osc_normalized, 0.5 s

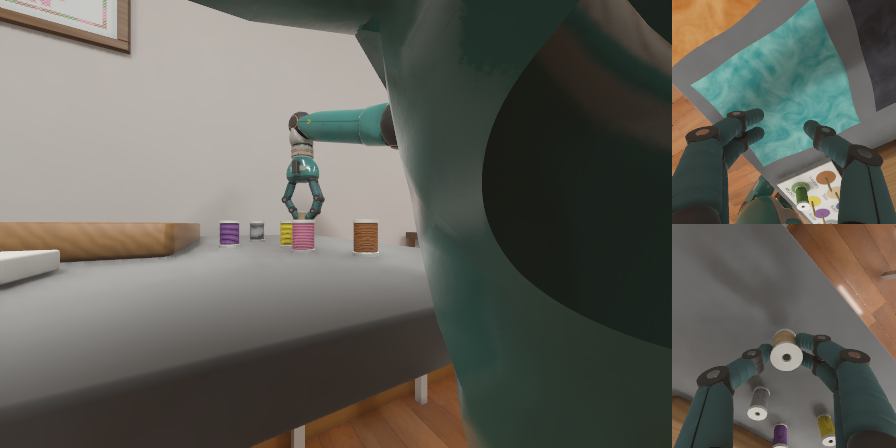R 648 -399 64, 0 0 -100, -87 -50 1, 23, tips 0 -20 145, 12 20 147, -12 20 146. L 549 456 121, 1 -1 -100, 63 -78 1, 43, tips 0 31 145, 12 -30 146, -12 -30 147. Base. Head -43 0. Camera 150 -61 38, 74 -68 0, -68 -74 0

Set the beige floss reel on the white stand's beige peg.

[-0.118, 0.339, 0.327, 0.000, 0.000, 0.000, 0.87, 0.000, 0.000, 0.000, 0.000, 0.000, 0.000, 0.000, 0.000, 0.000, 0.000, 0.000, 0.000, 0.000, 0.000, 0.000, 0.31, 0.000, 0.000, 0.000, 0.000, 0.000, 0.000, 0.000, 0.000, 0.000, 0.000, 0.000, 0.000, 0.000, 0.000]
